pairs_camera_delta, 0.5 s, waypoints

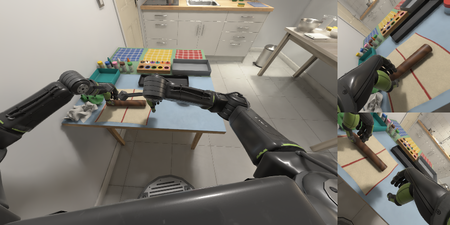R -76 -27 550, 1 62 78, -20 -77 61, 28, tips 15 26 124, 21 68 125, 4 68 125, -12 69 122, -27 71 109. L -294 -64 606, 0 61 79, -14 78 -61, 22, tips 15 -30 123, 21 -66 125, 4 -68 125, -13 -69 122, -27 -71 109. Base. Camera 518, 0 -61 -79

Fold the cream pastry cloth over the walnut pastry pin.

R: position x=-86 y=+17 z=+18 rotation rx=+0.2 ry=+1.0 rz=+1.4 thumb thumb_x=+0 thumb_y=+0 thumb_z=+0 index index_x=+0 index_y=+0 index_z=+0 middle middle_x=+0 middle_y=+0 middle_z=+0 ring ring_x=+0 ring_y=+0 ring_z=+0 little little_x=+0 little_y=+1 little_z=+0 | L: position x=-61 y=+39 z=-23 rotation rx=-0.2 ry=+3.0 rz=+3.7 grip=+6 thumb thumb_x=-1 thumb_y=+5 thumb_z=+1 index index_x=+0 index_y=-2 index_z=+0 middle middle_x=+0 middle_y=-1 middle_z=+1 ring ring_x=+0 ring_y=+0 ring_z=+0 little little_x=+0 little_y=+0 little_z=+0 | base forward=+0 left=+0 turn_left=+0.0
